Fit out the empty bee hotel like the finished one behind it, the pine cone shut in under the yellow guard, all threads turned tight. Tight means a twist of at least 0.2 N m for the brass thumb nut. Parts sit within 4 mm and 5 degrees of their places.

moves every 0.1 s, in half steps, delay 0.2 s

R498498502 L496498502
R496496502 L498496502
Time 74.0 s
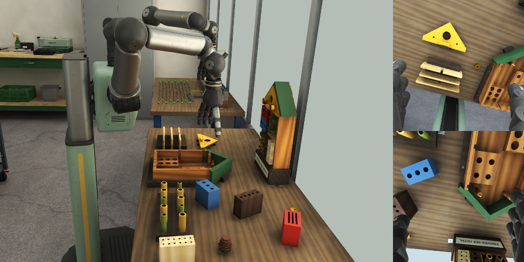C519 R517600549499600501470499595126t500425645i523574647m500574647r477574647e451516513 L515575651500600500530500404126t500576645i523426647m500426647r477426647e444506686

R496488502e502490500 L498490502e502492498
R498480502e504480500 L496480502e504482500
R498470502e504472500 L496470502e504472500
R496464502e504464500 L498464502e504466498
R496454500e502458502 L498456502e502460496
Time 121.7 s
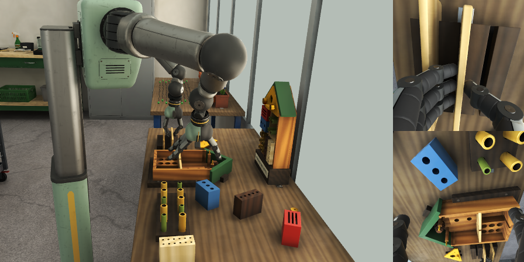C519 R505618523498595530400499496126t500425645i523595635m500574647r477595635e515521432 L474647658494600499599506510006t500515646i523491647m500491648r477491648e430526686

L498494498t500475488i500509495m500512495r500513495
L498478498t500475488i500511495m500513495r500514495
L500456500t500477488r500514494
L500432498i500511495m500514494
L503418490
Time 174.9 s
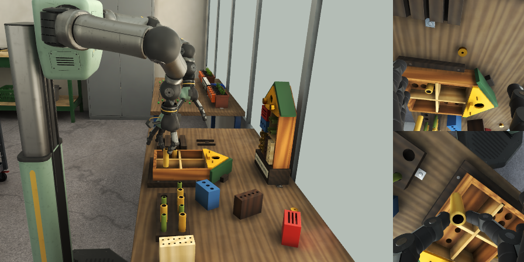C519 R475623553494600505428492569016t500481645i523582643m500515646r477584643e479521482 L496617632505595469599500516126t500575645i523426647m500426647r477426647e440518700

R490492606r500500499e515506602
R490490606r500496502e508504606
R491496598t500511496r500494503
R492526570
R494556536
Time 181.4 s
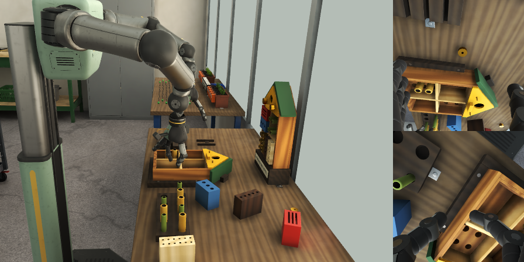C519 R484632540495600505433492574029t500476645i523600631m500522647r477602630e475523475 L496618632505595469599500516126t500575645i523426647m500426647r477426647e440518700

R524500396500504500500
R521504402e461488449
R518512407500504500500
R513530441
R502548478
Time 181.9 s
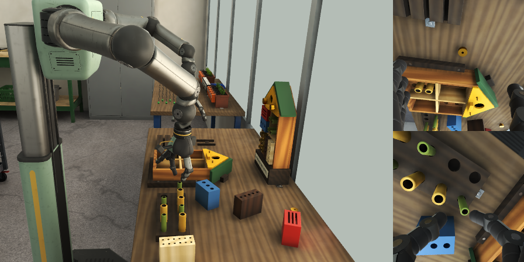C519 R490633512495600506435492575029t500476645i523600631m500522647r477602630e463520456 L496618632505595469599500516126t500575645i523426647m500426647r477426647e440518699

R500546498
R498532502
R498516504
hold
R498498500
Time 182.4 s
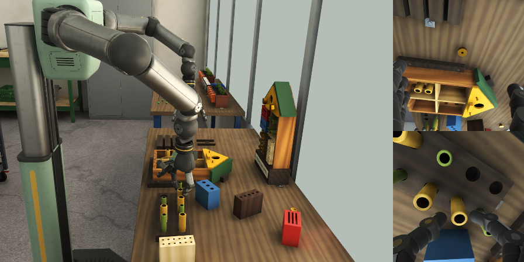C519 R491643507494600506436492576029t500476645i523600631m500522647r477602630e461524455 L496618632505595469599500516126t500575645i523426647m500426647r477426647e440518699

hold
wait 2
R498498502
R498496502
R498496502
hold
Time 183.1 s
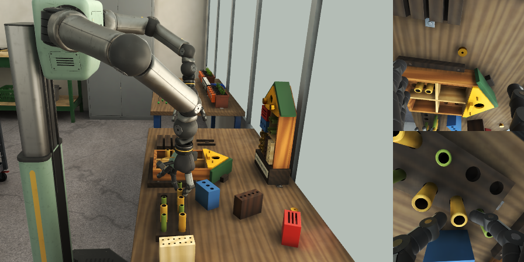C519 R491644508495600506436492576029t500476645i523600631m500522647r477602630e461524455 L496618632505595469599500516126t500575645i523426647m500426647r477426647e440518700

hold
Rt500503500i500502498m500496500
Rt500507500m500493500
Rt500510500m500490500
Rt500505500i500503497m500495500
Rt500501500m500497499
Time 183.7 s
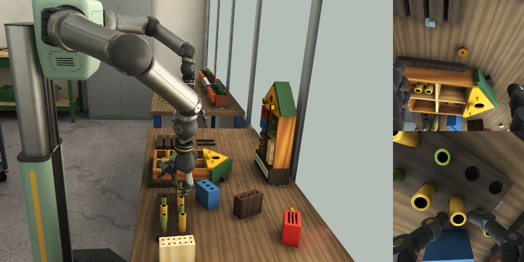C519 R491643508495600506436492576021t500479645i523599632m500518647r477602630e461524455 L496618632505595469599500516126t500575645i523426647m500426647r477426647e440518700

R498496500t500504498i500502498m500491496r500498502
R498478500t500508496i500498501m500485493r500494505
R498454502t500511495i500495504m500484493
R498426504t500511496i500495504m500484494r500494505
R494410513i500496503r500494505e499454494
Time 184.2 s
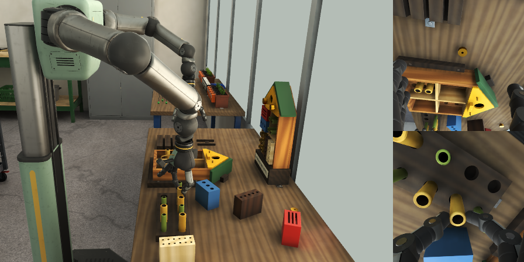C519 R492640508495600506436492576017t500481645i523596635m500515646r477599633e461523454 L496618632505595469599500516126t500575645i523426647m500426647r477426647e440518700

R483424544i500497502r500493505
R471452579
R465478601
R466490607i500498501r500496503
R464496609i500498501r500495503
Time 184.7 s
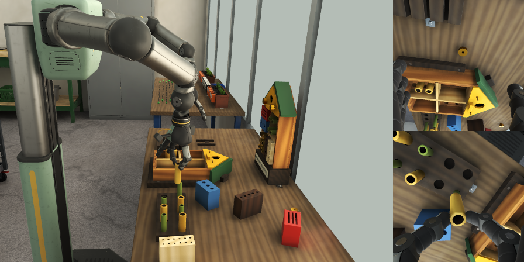C519 R488623519495600506436492576016t500481645i523590640m500515646r477590639e462515455 L495617632505595469599500516126t500575645i523426647m500426647r477426647e440518699

R462496608i500497502r500497502e553506584
R460496608i500496502r500499500e550504592
R462494606r500499500
R462496608
R462496606i500497501r500497502
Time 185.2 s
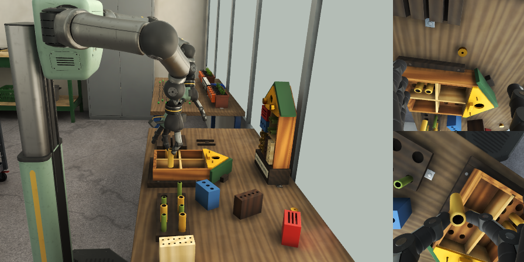C519 R479622549495600506436492576016t500481645i523585642m500515646r477586642e476517475 L496618632505595469599500516126t500575645i523426647m500426647r477426647e440518699

R462496604i500497502r500496502
R464496605i500496502e518506611
R464496605e510508612
R465500599i500499500r500498501e501516603
R472528571i500499500e495526576
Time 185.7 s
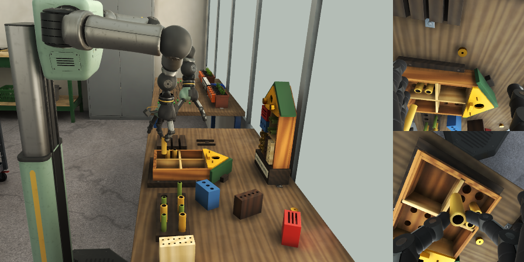C519 R470621578495600506436492576016t500481645i523580644m500515646r477581644e484521504 L496618632505595469599500516126t500575645i523426647m500426647r477426647e440519700

R484558536
R495558511i500498501r500499500
R498544498
R498524496
Rr500499500
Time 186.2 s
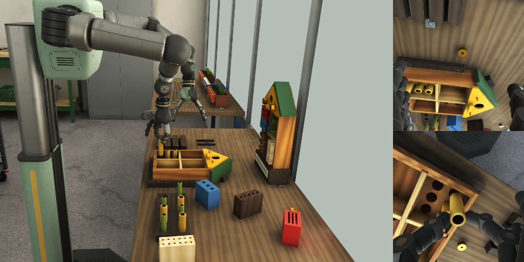C519 R465631592495600506436492576016t500481645i523578645m500515646r477579645e484528522 L496618632505595469599500516126t500575645i523426647m500426647r477426647e440518699

hold
hold
hold
hold
R499500494
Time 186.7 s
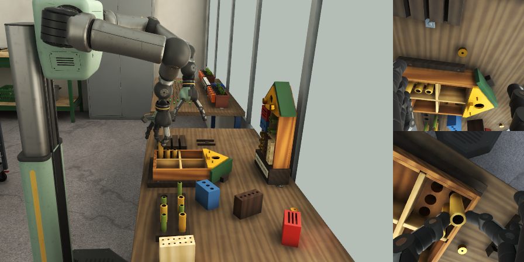C519 R465633592495600506436492576016t500481645i523578645m500515646r477578645e483530522 L496618632505595469599500516126t500575645i523426647m500426647r477426647e440518700

hold
hold
hold
R498500498
R496504500498500498500
R496508500
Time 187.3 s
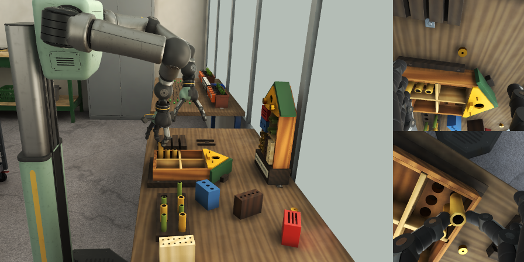C519 R465634592495600506436492576016t500481645i523578645m500515646r477578645e483530521 L496618632505595469599500516126t500575645i523426647m500426647r477426647e440518699

R498508498
R498508498
R498508498
R498510498
R500510498
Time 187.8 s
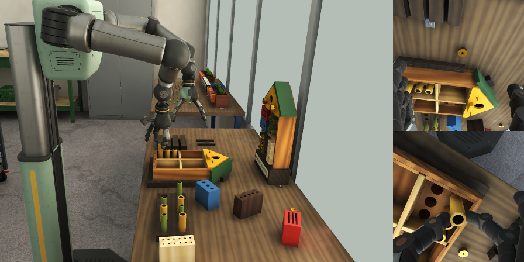C519 R465636592496600505435493576016t500481645i523578645m500515646r477578645e483531523 L496618632505595469599500516126t500575645i523426647m500426647r477426647e440518700

R498508498
R498508498
R498510498
R498510498
R498508498
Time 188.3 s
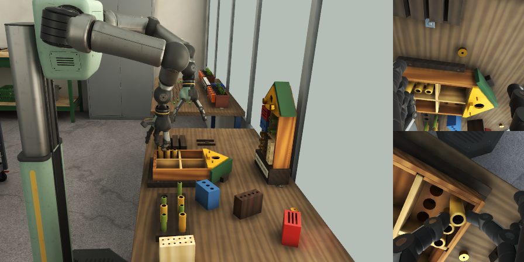C519 R465639592496600506435493576016t500481645i523578645m500515646r477578645e482533523 L496618632505595469599500516126t500575645i523426647m500426647r477426647e440518699

R498508498
R498508498
R498508498
R498506498
hold
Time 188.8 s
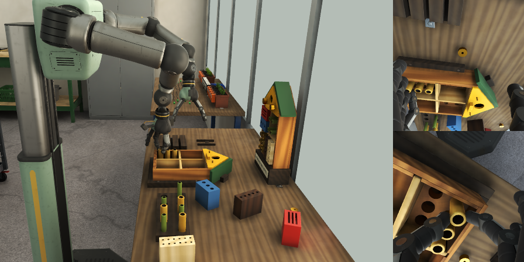C519 R465642592496600505436493576016t500481645i523578645m500515646r477578645e482535523 L496618632505595469599500516126t500575645i523426647m500426647r477426647e440518699

R496500498
hold
hold
Rt500505498m500492497
Rt500501500m500499500
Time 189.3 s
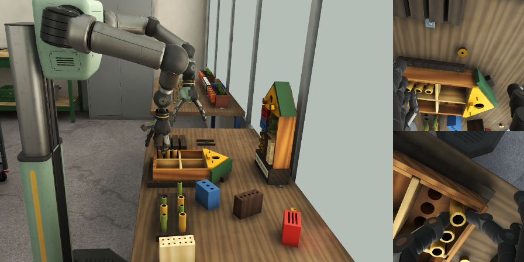C519 R465642592496600506435493576016t500481645i523578645m500515646r477578645e482536524 L496618632505595469599500516126t500575645i523426647m500426647r477426647e440518699

Rt500499500m500501500
Rt500499500
Rt500499500m500500499
Rt500499500m500501500
Rt500496500m500504500
R498496498t500495500m500504500
R498478498500498500500t500497500i500506497m500504500r500506497
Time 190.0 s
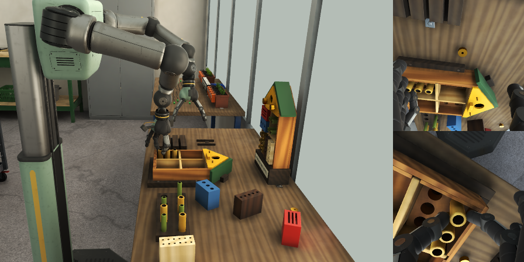C519 R465643592496600506435493576021t500479645i523578645m500518646r477578645e482536523 L496618632505595469599500516126t500575645i523426647m500426647r477426647e440518699

R501458494500494500500t500499500i500514492r500513493
R507448471500484500500i500517490r500514492
R514454443500474500500i500513491r500513492
R523470418500470500500i500512491r500511493e510458429
R529490401500470500500i500509493r500509494e505462418
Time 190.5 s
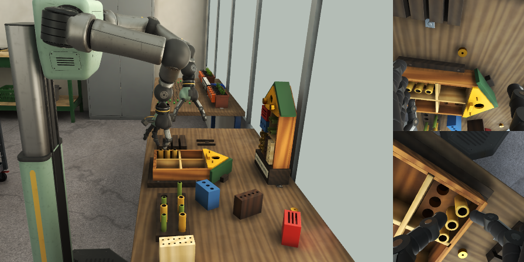C519 R466634588496600505429493570029t500476645i523591638m500522647r477590638e483531521 L496618633505595469599500516126t500575645i523426647m500426647r477426647e440518699

R530498395500470500500r500507495e498472409
R530500397500470502500e492476409
R530498397500470502500i500501499r500502498
R530498395500470500500r500502498
R530498395500470500500
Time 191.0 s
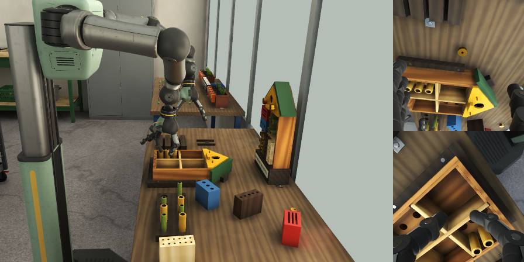C519 R474632562494600504412493548029t500476645i523602630m500522647r477601631e483522498 L496617632505595469599500516126t500575645i523426647m500426647r477426647e440518699

R530500397500470500500r500503497
R530500397500470500500
R530498395498468500500e464492426
R530498397498468500500e460500429 Le502504498
R528498396500470500500e455510431
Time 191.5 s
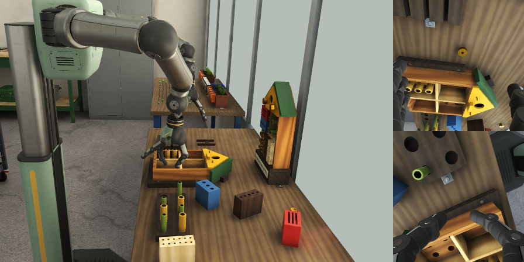C519 R482632533492600502403492521029t500476645i523602629m500522647r477600631e476516475 L496618632505595469599500516126t500575645i523426647m500426647r477426647e440518700

R528498396500470500500
R530500395498470500500
R529504401498468500500e463506458
R526510408500468500500
R515530441500474500500
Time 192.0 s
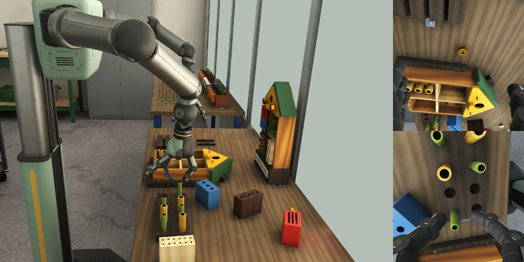C519 R490632505492600499401492493029t500476645i523602629m500522647r477600631e463516457 L496617632505595469599500516126t500575645i523426647m500426647r477426647e440518699

R504546478498482500500
R500548498
R500534504
R498516504
R496504502
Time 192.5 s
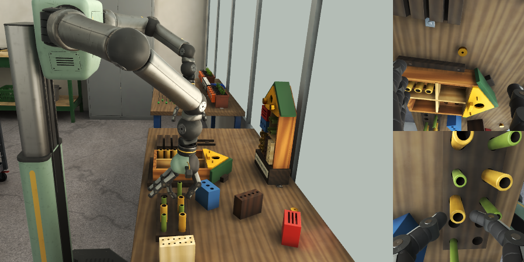C519 R493642495491600497403490476029t500476645i523602629m500522647r477600631e460521454 L496618632505595469599500516126t500575645i523426647m500426647r477426647e440518699

hold
hold
hold
hold
R500498502
R500498504
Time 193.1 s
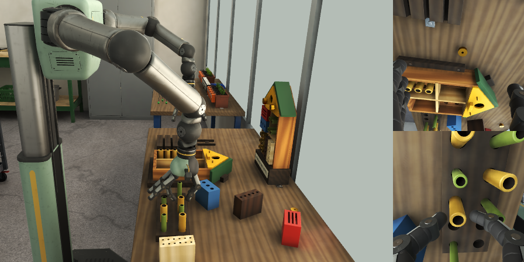C519 R493643495491600497403491476029t500476645i523602629m500522647r477600631e461522455 L496617632505595469599500516126t500575645i523426647m500426647r477426647e440518699

hold
hold
hold
R498498500500498500500t500504500m500497500r500502498
Rt500507500m500493500
Rt500510500m500490500
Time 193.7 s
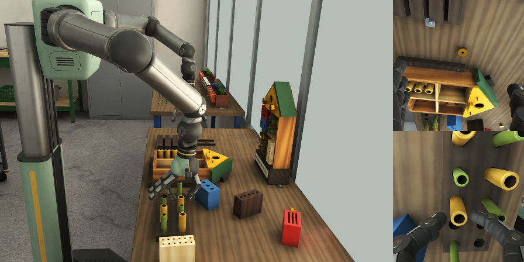C519 R493643496491600497403491476029t500476645i523602629m500522647r477600631e461522455 L496617632505595469599500516126t500575645i523426647m500426647r477426647e440518699

Rt500502499m500497499
Rt500505498i500497502m500492497r500501499
R498496500t500508497i500494505m500486494r500498502
R498480500t500510496i500494505m500485494r500495504
R498458502t500511496i500494505m500485494r500494505
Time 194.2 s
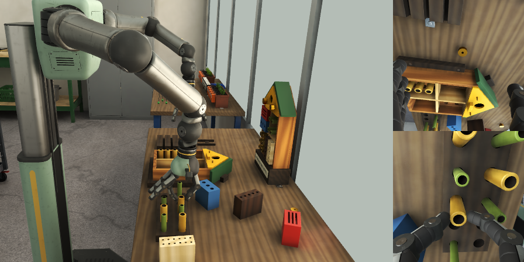C519 R493643495491600497404491475018t500481645i523600631m500517646r477599633e461522455 L496618632505595469599500516126t500575645i523426647m500426647r477426647e440518699

R498432502500492500500i500494505r500494505
R495416509500482500500i500493505r500495504
R492424535500476500500i500493504
R488444567500472500500i500493504r500497502e529470529
R486468591500474500500i500493504
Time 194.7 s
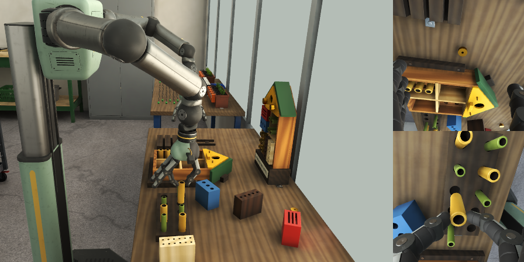C519 R493628497492600496406491467016t500482644i523591638m500516646r477591639e459516452 L496617632505595469599500516126t500575645i523426647m500426647r477426647e440518700

R485486601500476502500i500493504
R482496603500476502500i500493504
R482498605500476500500
R482496603500478500500e549504586
R480496602500478500500e546498592
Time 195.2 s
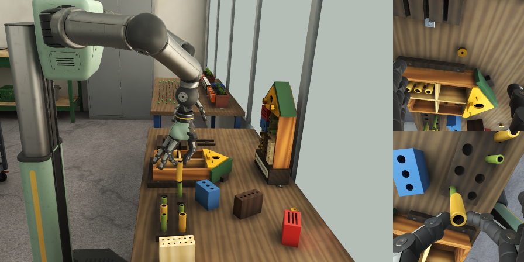C519 R490622522492600494417491446016t500482644i523581644m500516646r477587641e470513464 L496618632505595469599500516126t500575645i523426647m500426647r477426647e440519699

R482496605502476500500
R484496605502476500500
R482496603500476500500
R483496601500476498500
R482496603500476498500
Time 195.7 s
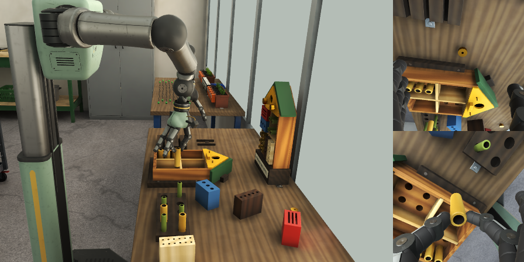C519 R486622550494600493430491429016t500482644i523579645m500516646r477587642e481513488 L496618632505595469599500516126t500575645i523426647m500426647r477426647e440518700

R483496601500478500500
R483498601502478500500
R483504595502476500500
R489532561500478498500e493516578
R493558527500484498500
